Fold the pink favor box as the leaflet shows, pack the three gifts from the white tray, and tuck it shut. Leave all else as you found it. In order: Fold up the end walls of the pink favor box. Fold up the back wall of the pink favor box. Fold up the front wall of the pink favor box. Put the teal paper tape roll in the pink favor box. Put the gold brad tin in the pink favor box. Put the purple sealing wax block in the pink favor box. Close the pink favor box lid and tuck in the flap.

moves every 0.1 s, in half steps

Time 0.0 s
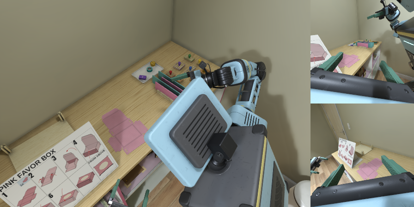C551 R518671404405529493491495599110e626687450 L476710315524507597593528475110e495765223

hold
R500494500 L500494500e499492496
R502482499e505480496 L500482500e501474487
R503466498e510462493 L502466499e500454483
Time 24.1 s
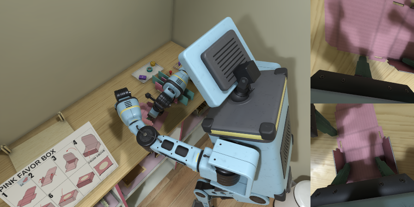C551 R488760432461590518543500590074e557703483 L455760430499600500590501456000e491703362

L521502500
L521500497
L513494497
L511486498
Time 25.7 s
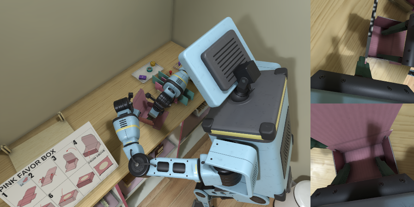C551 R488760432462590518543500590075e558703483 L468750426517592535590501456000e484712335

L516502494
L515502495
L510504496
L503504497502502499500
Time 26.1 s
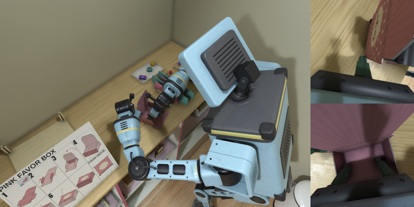C551 R488760432462591518543500590075e558703483 L470750425517591537590501456000e484713332

L487500491512502492500
L475496480522502486500
L478492471529500485500
L501494470531500487500
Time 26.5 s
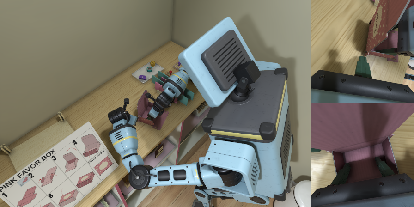C551 R488760432462591518543500590075e558703483 L467749421526582551589500455000e485717325

L531496468528500486500
L555498466524500488500
L576502466516500491500
L589504465
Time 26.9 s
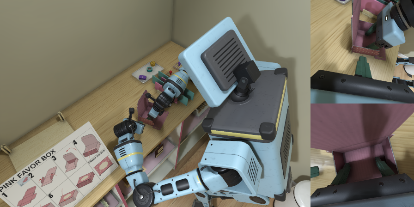C551 R488760433462591518543500590075e558703483 L480748413531571563589500455000e489724309

L596506470
L595510476
L593518488
L589526502
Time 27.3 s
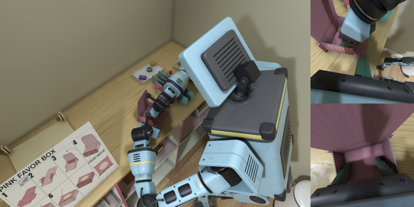C551 R488760433462590518543500590075e558703483 L501751408531571563589501455000e493727299

L569534509
L547542512
L521536509
L504528505
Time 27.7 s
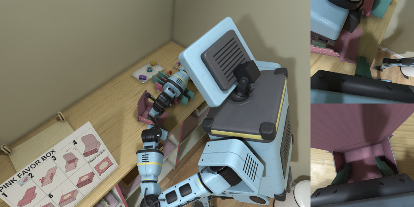C551 R488760433462590518543500590075e558703483 L509758410531571563589500455000e497732299

hold
L498506501
hold
hold
L497504508499496498500
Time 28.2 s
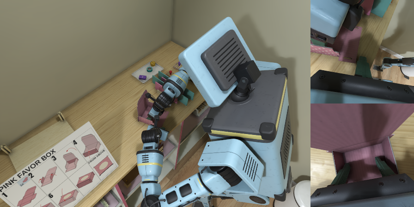C551 R488760433461590518543500590075e558703483 L509759410531571563590500455000e497733299

L492502515499494498500
L490502516500496500500
L489500512
L493494504
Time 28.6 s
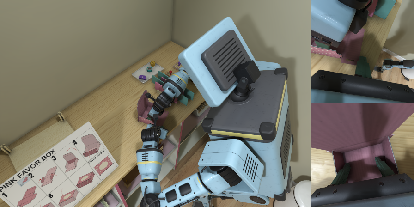C551 R488760433462590518543500590075e558703483 L508759412530571564591500458000e497733301

L494486502
L491478505503500500500
L488474505506500498500
L484472506512498495500
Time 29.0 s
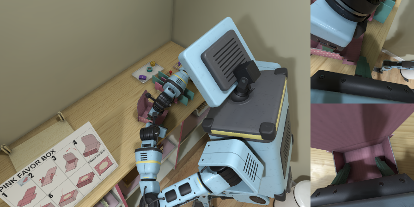C551 R488760433461590519543500590075e558703483 L507754413531569566590500457000e496732301

L478472508518498493500
L475474511523500490500
L472480511525500489500
L469488511526498491500
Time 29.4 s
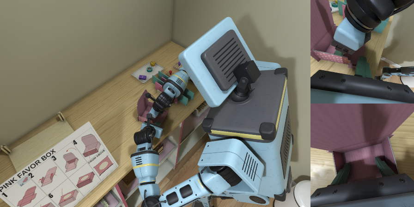C551 R488760433461590519544500590075e557703483 L502749415536554576590500457000e498733298

L471492509525498489500
L474494509519498491500
L477496510512498495500
L479500510506500498500
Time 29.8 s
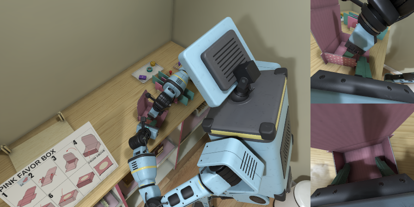C551 R488760433461590519544500590075e557703483 L497748416538543582591500458000e500737298

L479502510
hold
L494500500
L493498485498498501500
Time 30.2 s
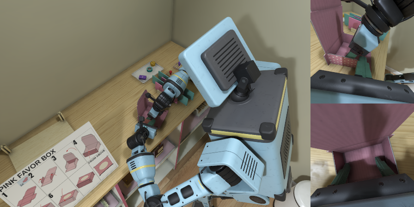C551 R488760433461590519544500590075e557703483 L496748417539542582590500457000e500737300

L489494472497498503500
L484492472496500501500
L476492484496500501500
R500510503 L462492499494500502500
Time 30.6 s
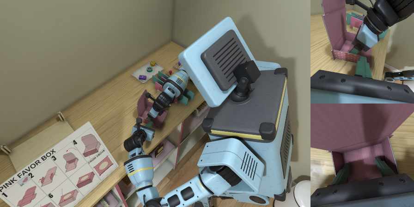C551 R488760433461590519544500590075e557703483 L491746412537545581591500458000e499734296

R500502503 L453492507494500502500
R500496503 L445490513494500502500
R500490503 L448490516494500502500
R501488502 L467494510
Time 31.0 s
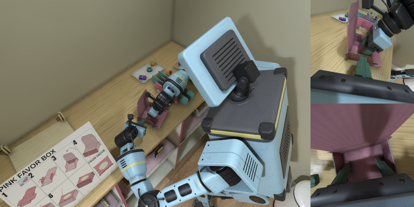C551 R488759433462591519543500590075e557702483 L481744415537549579591500458000e495731302

L490500504498500501500
L499502498498500501500
hold
R499502498 L506502498
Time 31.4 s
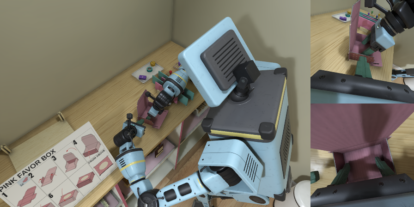C551 R488759433462591519543500590075e558702483 L480744415537550578591500458000e494731303

R500506500 L538510486496500501500
R500510500 L571518473491500505500
R500512500 L587524472487502506500
R500512500 L588526479482502507500
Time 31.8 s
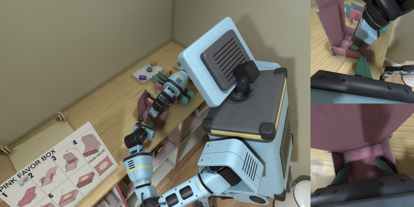C551 R488760433462591518543500590075e558703483 L495748410535557574590500457000e496731296

R500512500 L584530493477502510500
R501516502 L573534505475502511500
L550542512481500509500
L528544510488500505500
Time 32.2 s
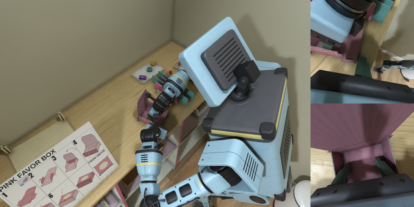C551 R488760433461590519543500590075e558703483 L508756411530570565590500457000e496732298

L511528506
L503510503
hold
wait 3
L496500501
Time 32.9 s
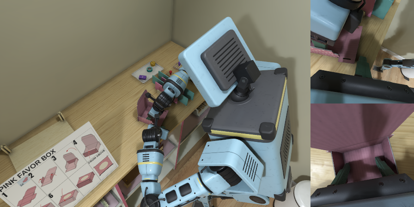C551 R488760433461590519543500590075e558703483 L509758411530571564590500457000e497733300

hold
hold
hold
L490500506
